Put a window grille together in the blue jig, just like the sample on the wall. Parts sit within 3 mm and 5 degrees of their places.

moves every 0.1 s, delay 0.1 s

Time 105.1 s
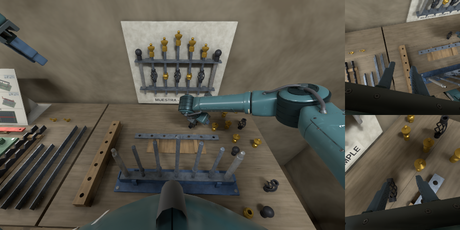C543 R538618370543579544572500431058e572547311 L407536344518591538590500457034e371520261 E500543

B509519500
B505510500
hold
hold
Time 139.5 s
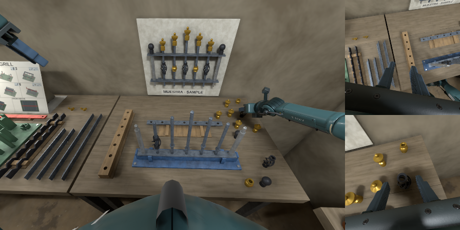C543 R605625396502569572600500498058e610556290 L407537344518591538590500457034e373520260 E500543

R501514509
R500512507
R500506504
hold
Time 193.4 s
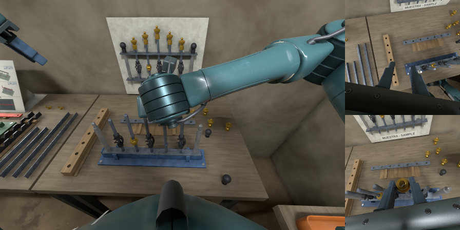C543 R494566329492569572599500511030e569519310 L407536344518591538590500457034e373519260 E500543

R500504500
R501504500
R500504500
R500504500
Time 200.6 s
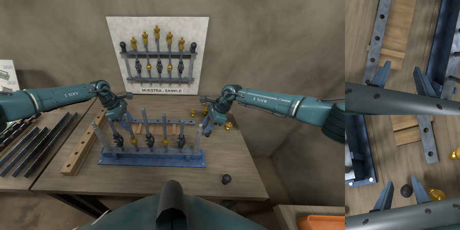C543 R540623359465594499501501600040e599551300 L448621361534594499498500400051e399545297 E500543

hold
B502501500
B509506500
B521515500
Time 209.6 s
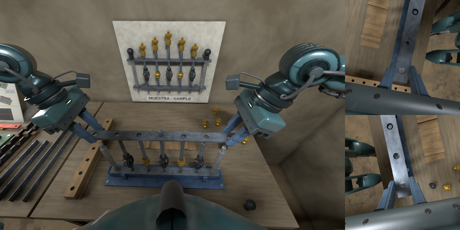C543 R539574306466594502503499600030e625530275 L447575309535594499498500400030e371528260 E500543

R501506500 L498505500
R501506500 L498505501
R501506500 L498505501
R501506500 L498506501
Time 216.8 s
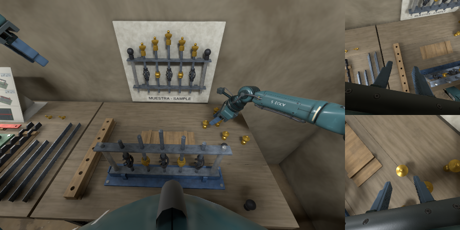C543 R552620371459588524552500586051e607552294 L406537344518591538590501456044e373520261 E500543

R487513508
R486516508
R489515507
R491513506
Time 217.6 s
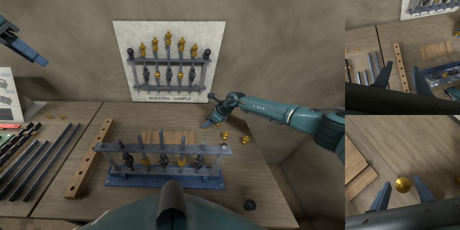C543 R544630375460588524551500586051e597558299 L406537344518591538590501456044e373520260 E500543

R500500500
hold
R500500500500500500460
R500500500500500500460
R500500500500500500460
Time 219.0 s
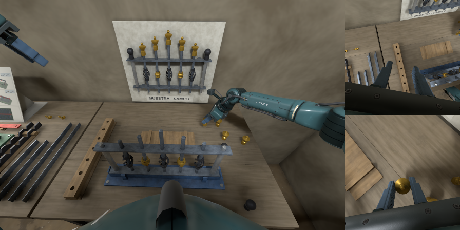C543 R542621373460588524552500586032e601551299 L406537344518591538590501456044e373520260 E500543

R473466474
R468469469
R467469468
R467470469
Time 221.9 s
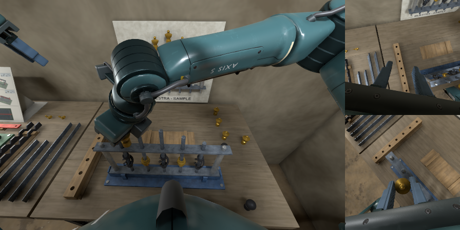C543 R469566304460588524551500586032e563512308 L406536344518591538590501456044e373520260 E500543

R484500511
R484501512
R487504509
R491506506501501500500
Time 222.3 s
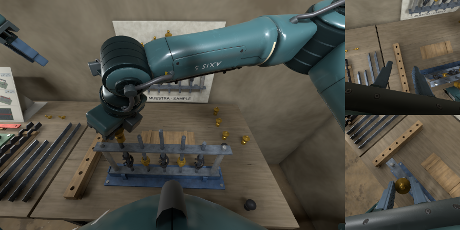C543 R462566308460589524551500586032e557513309 L406537344518591538590501456044e373520260 E500543

R496505503
hold
hold
R500499499
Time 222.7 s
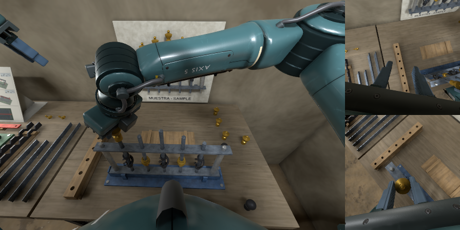C543 R461568309460588525552500585032e556514309 L406536344518591538590501456044e373520260 E500543

hold
R499501499
R499503499
R500505499
R500504499
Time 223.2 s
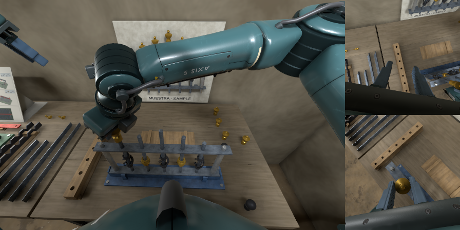C543 R460569309460588525552500585032e555514309 L406536344518591538590501456044e373520260 E500543

R500504500
R500504500
R500505500
R500505500
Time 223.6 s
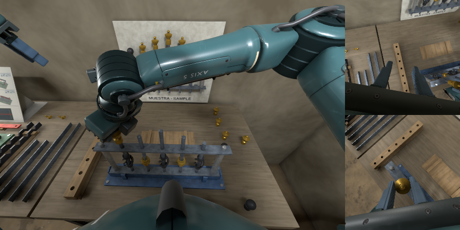C543 R461571309460588525552500585032e555515309 L406537344518591538590501456044e373520260 E500543

R500505500
R500504500
R500504500
R500503500
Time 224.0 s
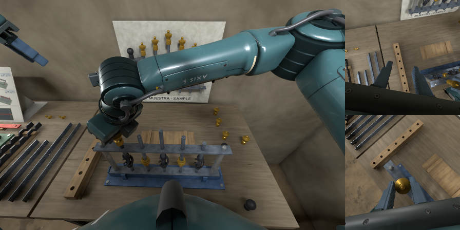C543 R460573309460588525552500585032e555516310 L406537344518591538590501456044e373520260 E500543

R500503499
R501504499
R500500500
hold
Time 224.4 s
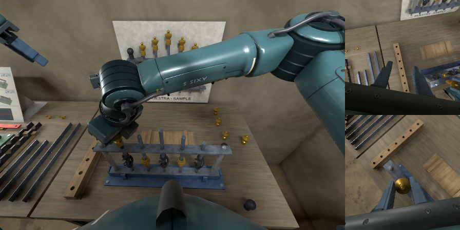C543 R460574309460588525552500585032e555516310 L406536344518591538590501456044e373520261 E500543

hold
hold
hold
hold
R500500500500500500510
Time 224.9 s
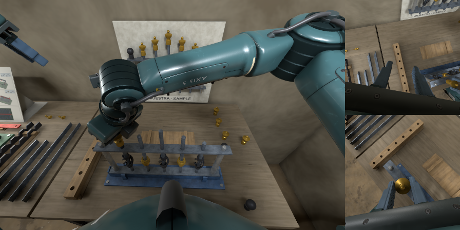C543 R460574309460588525552500585032e555516310 L406536344518591538590501456044e373520260 E500543

hold
hold
hold
R501500500
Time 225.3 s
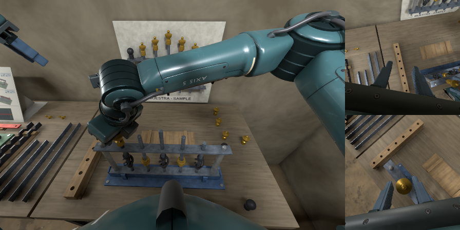C543 R460574309460588525552500585042e555516310 L406536344518591538590501456044e373520260 E500543

R506495497
R512488493
R522480492
R531474495
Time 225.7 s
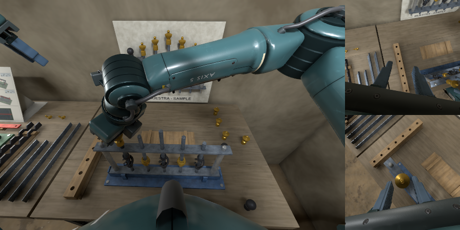C543 R466569307460588525552500585042e560514309 L407537344518591538590501456044e373520260 E500543

R539475507499501500500
R544480520499502500500
R546488529500503500500
R547497533500504500500
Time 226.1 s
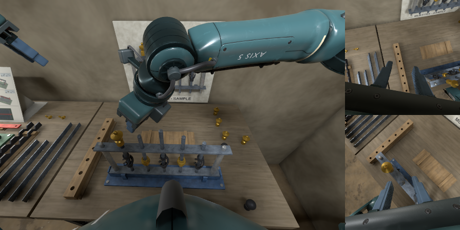C543 R483560313460588526554500584042e579513306 L406536344518591538590501456044e373520260 E500543

R546509532500503500500
R544520531500503500500e540518487
R542527529500503500500e536519486
R541530528500503500500
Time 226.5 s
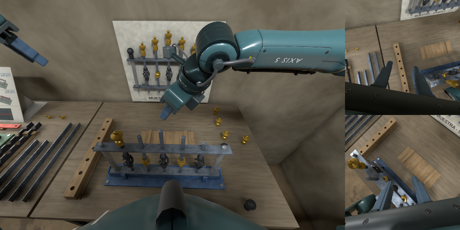C543 R502567326461588527558500581042e597520300 L406536344518591538590501456044e373520260 E500543

R541531528500503499500
R541532528500504499500
R540531528500504500500
R540531528500503500500
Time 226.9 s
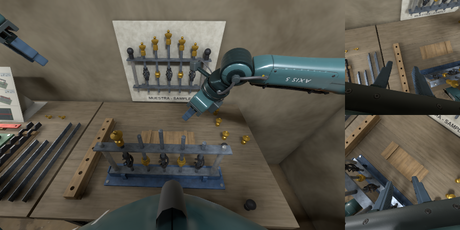C543 R519580338463588529562500578042e608529294 L406536344518591538590501456044e373520261 E500543

R540531528500503500500
R540531527500503500500e513513488
R541531527500503500500e512513489
R541531527500503500500e509513491
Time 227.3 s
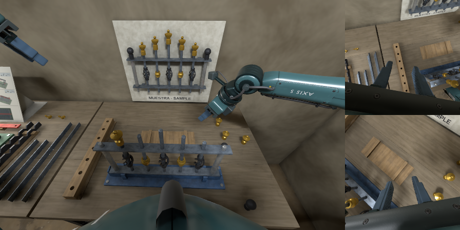C543 R536593350464588530565501576042e615536289 L406536344518591538590501456044e373520261 E500543

R540531528501503500500e506513493
R540531528501503500500e504513495
R540531528500504500500
R540531527500504500500
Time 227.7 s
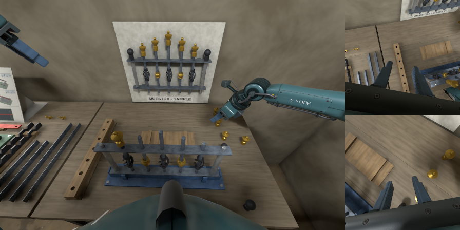C543 R553607362465588532569501573042e616542287 L406537344518591538590501456044e373520260 E500543

R537528525
R532524522501502500500
R523518517500502500500
R516512512500502499500
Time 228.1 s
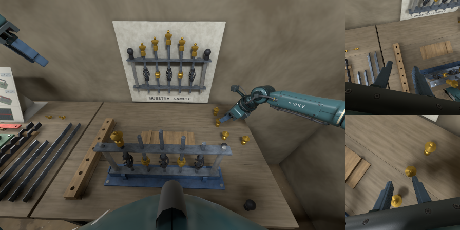C543 R567618371466588533571501570042e614548288 L406537344518591538590501456044e373520260 E500543

R508506506
hold
R500500500
hold
R500500500500500500509
R497504503
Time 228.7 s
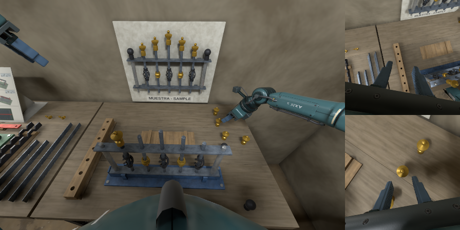C543 R569620373467588533572500570042e613549289 L406537344518591538590501456044e373520260 E500543

R494508507
R491513510
R490515511
R491515510
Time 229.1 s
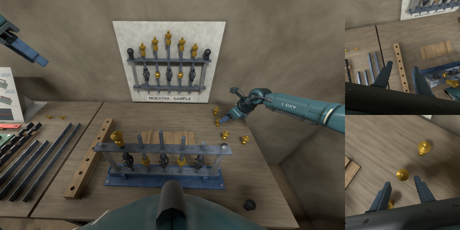C543 R566624376467588533572500570051e609552292 L406537344518591538590501456044e373520260 E500543

R493513508
R495512506
R496511505
R497507503
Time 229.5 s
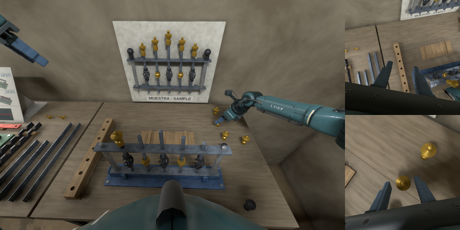C543 R563629379467588533572501570051e604555295 L406537344518591538590501456044e373520260 E500543

hold
hold
R500500499500500500460
R500500500500500500460
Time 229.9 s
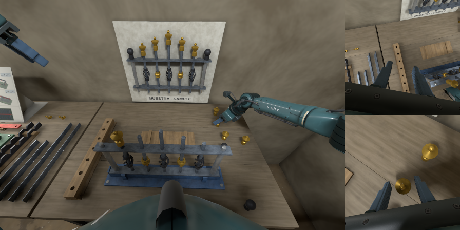C543 R563630380467588533572500570050e604556295 L406537344518591538590501456044e373520260 E500543

R500500500500500500460
R500500500500500500460
hold
hold
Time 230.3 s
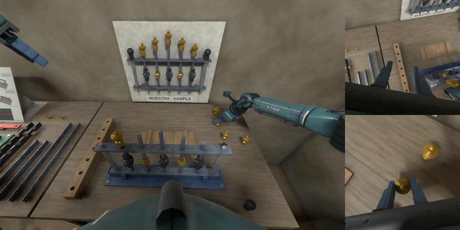C543 R563630380467588533572500570032e604556295 L406537344518591538590501456044e373520260 E500543

hold
R500493500
R500483499
R495470495
R488463488500499500500
R478462479500498500500
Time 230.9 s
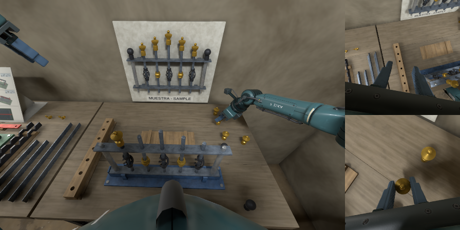C543 R561622378467588533572500570032e608550294 L406537344518591538590501456044e373520260 E500543

R471465472500497500500e514477491
R467467468500497500500e511478493
R466468467500497501500e509481493
R465467466500497501500
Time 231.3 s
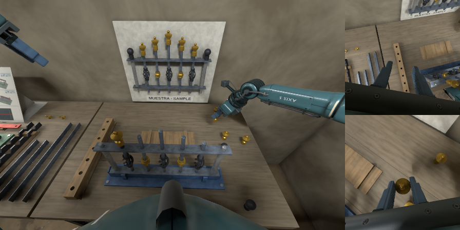C543 R549607366466588533569500572032e613541291 L406536344518591538590501456044e373520260 E500543

R466467467499497500500
R466468468499497500500
R466468468500497500500
R466467467500497500500
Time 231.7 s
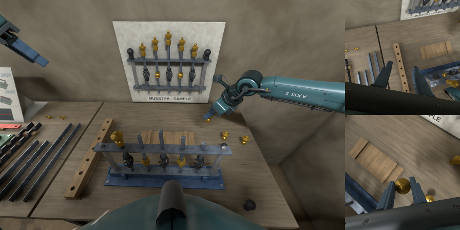C543 R535594352465588531566500575032e613535290 L406537344518591538590501456044e373520260 E500543

R466467467500497500500
R466467467500497500500
R466468467500497500500e486479509
R465468467499497501500e483477510
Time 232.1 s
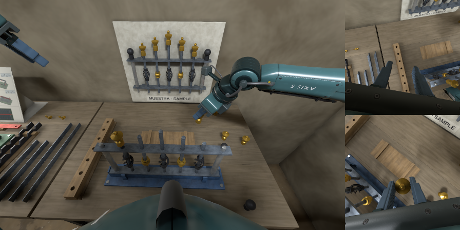C543 R521580338464588530563499578032e609527293 L406537344518591538590501456044e373520260 E500543

R466468467499497501500
R466467467500497500500
R466467467500497500500
R465467467500497500500
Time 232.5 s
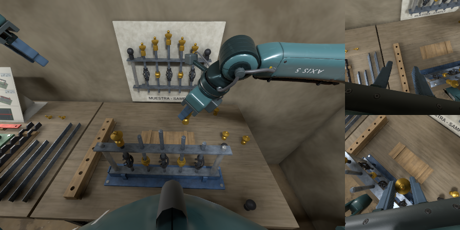C543 R507566324462588528559500580032e600518298 L406537344518591538590501456044e373520260 E500543

R466468467500497500500
R466470467500496500500
R465474466500496500500e466473504
R471493472500497500500
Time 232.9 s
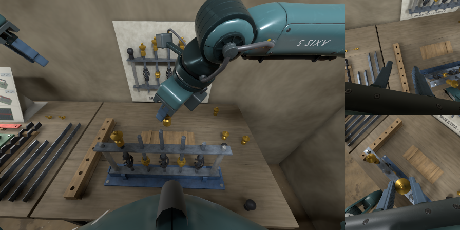C543 R492553310461588526555500583032e586507301 L406537344518591538590501456044e373520260 E500543

R480515480500497501500
R490524490500497501500
R497521497
R500512500
